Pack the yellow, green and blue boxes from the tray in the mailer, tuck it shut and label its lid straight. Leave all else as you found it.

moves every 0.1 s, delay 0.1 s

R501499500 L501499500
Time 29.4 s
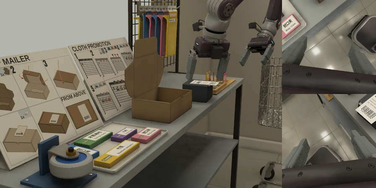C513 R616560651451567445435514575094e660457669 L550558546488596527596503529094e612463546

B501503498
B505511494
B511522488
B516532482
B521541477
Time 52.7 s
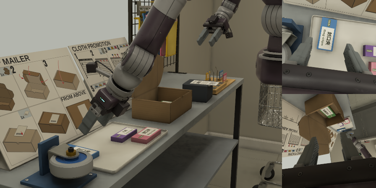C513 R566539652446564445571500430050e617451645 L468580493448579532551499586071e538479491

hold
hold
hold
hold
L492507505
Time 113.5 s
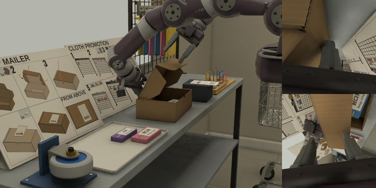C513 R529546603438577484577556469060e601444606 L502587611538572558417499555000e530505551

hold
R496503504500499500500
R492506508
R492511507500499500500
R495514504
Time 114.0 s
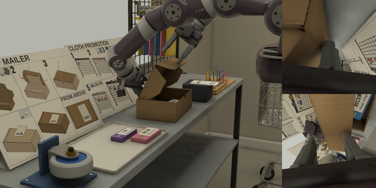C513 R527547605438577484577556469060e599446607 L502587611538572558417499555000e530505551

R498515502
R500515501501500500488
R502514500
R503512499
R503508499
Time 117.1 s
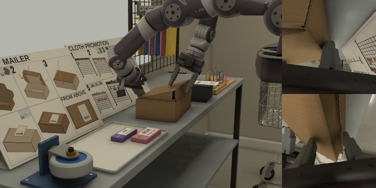C513 R535577602457587476588533466060e582462611 L502588611538572558417499555000e530505551

R507522498
R507525498
R506527498
R499501501500500499500 L499501501500500500500
R499500501499500498500
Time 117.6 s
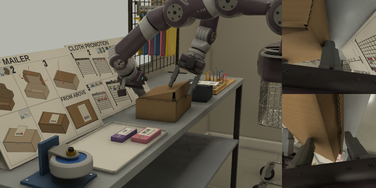C513 R535578602455586476587536467069e582464612 L502587611537572559416498555000e530506551

hold
hold
hold
R502492499502500503489
R499486501504500507481
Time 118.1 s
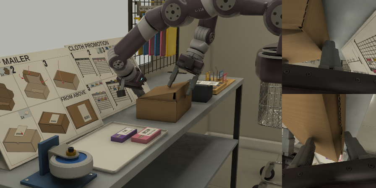C513 R535578603457587475588534466067e582464612 L502588611537572558416498555000e530505551

R497482502505500509500
R496481503504500510500
R495480502503500508500
R494480502502500506500
R494482502502500504500
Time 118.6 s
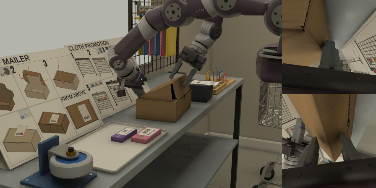C513 R533569603444581481581549469048e590459609 L502588611537572558416498555000e530505551

R493482503501500503500
R492482503501500502500
R491483503501500502500
R491483503
R493483503500500501505
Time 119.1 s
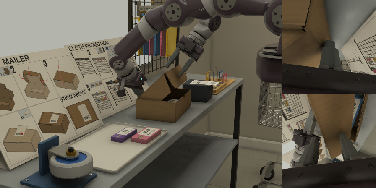C513 R529559605440578483579554471048e594453608 L502588611537572558416498555000e530505551

R496482501
R501481500499500499509
R510479499498500495500
R520480500498500492504
R529491507499501489500
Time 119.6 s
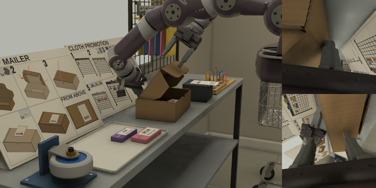C513 R529549606442579482580552470062e598445608 L501588611537572558416498555000e530505551

R535502515500502488504
R534507518501502488500
R530507516501502489500
R519505509
hold
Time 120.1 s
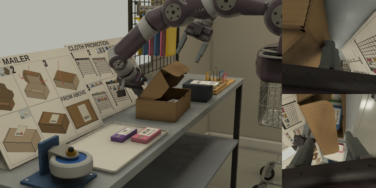C513 R545549613458589484588535467070e603438611 L502588611537572558416498555000e530505551

R502501500500500499500
hold
hold
R505505488
R509511475501500501506
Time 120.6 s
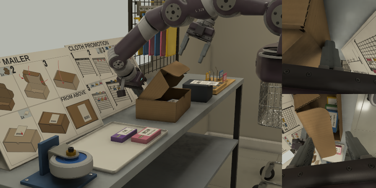C513 R546550613460590484588533467070e602438612 L502588611537572558416498555000e530505551

R512515466502500502500
R513518463502500502513
R513521462501500502500
R511523463501500502509
R504525466
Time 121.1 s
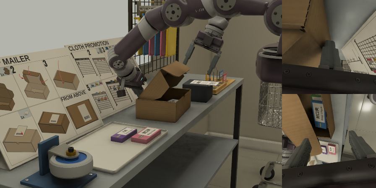C513 R551558596457589486587536467085e605445602 L502588611537572558416498555000e530505551

R497527471
R492528476
R490528482499499499500
R490525489
R490522495499500498500
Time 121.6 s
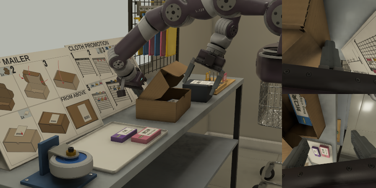C513 R549573582458590487587536468094e603460594 L502588611537572558416498555000e530505551

R490520499499500497500
R490517501498500498500
R494510502
hold
R502499500500500500500
